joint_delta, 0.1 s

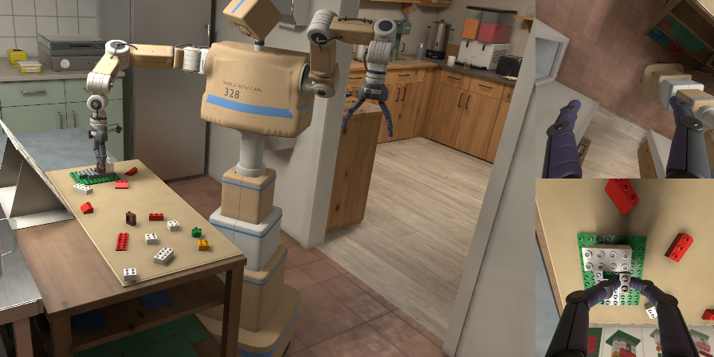R joints 98 58 -119 85 -67 6 62, 388 -465 79, 1 1 -100, 56 83 1, 8, tips 0 -13 144, 0 12 146. L joints 137 -2 93 94 85 46 -93, 300 500 384, 0 0 -100, 0 -100 0, 126, tips 0 75 146, 0 -74 147. Torso joints 595. Base. Camera 1877 733 831, -87 -30 -38, -36 93 9

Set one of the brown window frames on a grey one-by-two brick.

R499501501505499497504492t500528483i500457469 B500500500
